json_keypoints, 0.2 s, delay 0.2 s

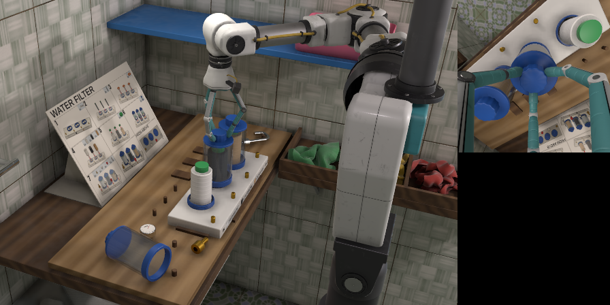R 453 -423 984, -1 -2 -100, 92 39 -1, 37, tips 0 -25 199, 21 14 199, -21 11 199. Base. Camera -25 841 1702, 29 -82 -50, -93 -36 5
{"arm": {"points": [453.5, -420.5, 1104.3, 426.9, -434.3, 984.7, 478.9, -412.1, 983.9], "thumb": [0.0, -25.3, 198.5], "index": [21.1, 13.7, 198.6], "middle": [-20.7, 11.2, 198.6]}, "base": [0.0, 0.0, 0.000]}

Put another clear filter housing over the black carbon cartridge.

{"arm": {"points": [451.8, -418.3, 1103.5, 434.6, -408.1, 983.4, 467.4, -433.6, 983.7], "thumb": [0.0, 1.2, 190.2], "index": [-10.8, -9.5, 184.6], "middle": [13.4, -7.8, 183.6]}, "base": [-0.1, 0.2, 0.000]}
